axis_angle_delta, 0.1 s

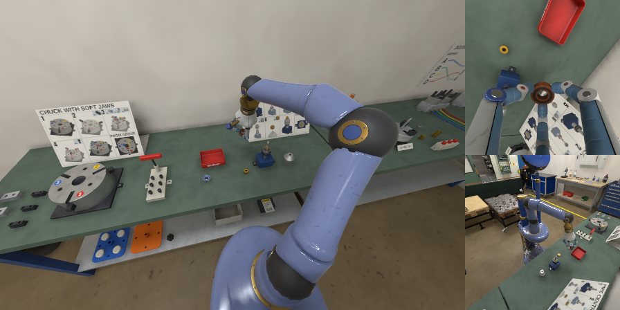R 583 41 211, 31 2 -95, 95 6 31, 34, tips 0 -24 146, 21 13 146, -22 13 146. Base. Head -5 47. Camera 19 144 666, 68 -6 -73, -9 -100 0

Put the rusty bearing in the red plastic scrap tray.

position: 1.0 5.3 -1.5; rotation: 0.04 0.35 0.94 1.0; gripper: 1.9; thumb: 0.0 1.6 -0.7; index: -1.8 -1.1 -0.9; middle: 1.8 -1.1 -0.9
